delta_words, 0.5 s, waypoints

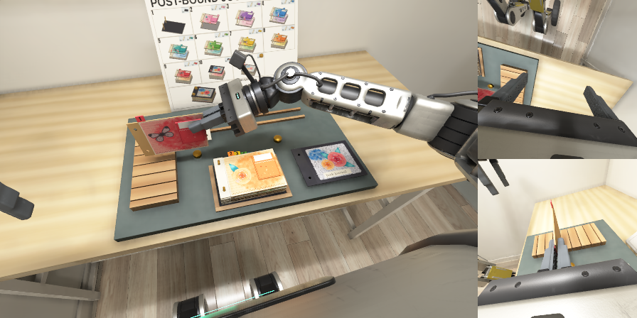R -92 323 321, -92 34 -19, -21 0 98, 4. L -324 247 88, 0 100 0, -96 0 -26, 110. Base. Head -15 54. Camera 1247, 0 81 58, 100 0 0

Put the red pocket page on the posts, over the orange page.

R right 103 up 16 away 17 tipnear 12 cw 1 tipright 4 close 4 B500500500 E501500
